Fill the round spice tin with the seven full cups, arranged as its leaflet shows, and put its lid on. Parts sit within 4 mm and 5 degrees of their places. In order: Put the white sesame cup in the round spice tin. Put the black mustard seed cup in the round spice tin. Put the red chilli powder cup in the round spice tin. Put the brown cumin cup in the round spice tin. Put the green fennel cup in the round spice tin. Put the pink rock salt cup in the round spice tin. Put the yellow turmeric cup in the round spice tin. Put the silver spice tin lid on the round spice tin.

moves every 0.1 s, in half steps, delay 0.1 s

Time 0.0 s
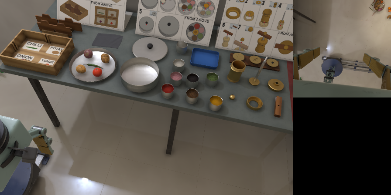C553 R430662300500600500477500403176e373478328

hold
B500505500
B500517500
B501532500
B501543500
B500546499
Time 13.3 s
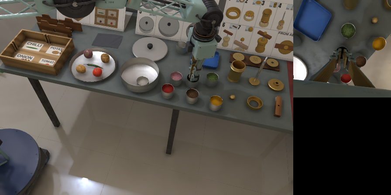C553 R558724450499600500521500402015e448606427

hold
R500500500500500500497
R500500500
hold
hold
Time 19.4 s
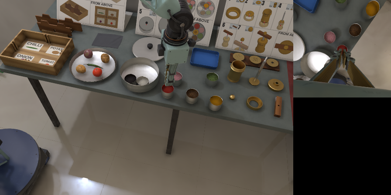C553 R528714434499600500517501401004e440552419

hold
R500526500
R500548500
R501556502
R500540500499500498529
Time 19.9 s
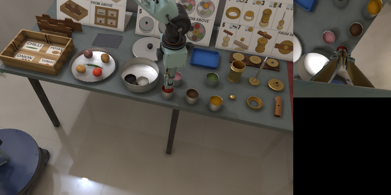C553 R528722434499600500517500401004e442558419

R500518500
R500510500
R500504500
hold
hold
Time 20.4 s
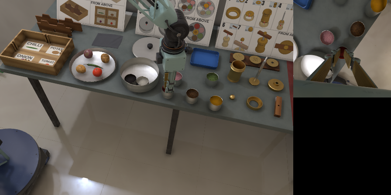C553 R528724434500600500517500401030e442559420

hold
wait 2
R500472500
R496442502
R485418509
R468420521501498502500
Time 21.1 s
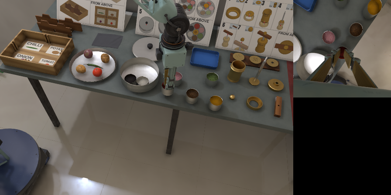C553 R526714434501600500517500401030e439550420

R443444535499494503500
R421468548499492503500
R411490555499492503500
R411496555499490503500
R411500555500490504500
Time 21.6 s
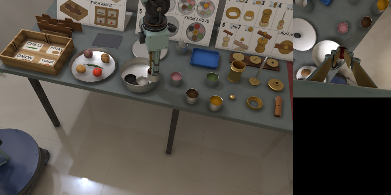C553 R509706445502600500522499403030e431535426

R411500555500490504500
R411500555500490504500
R413502554500490504500
R428510544500492504500
R448514531502494504500
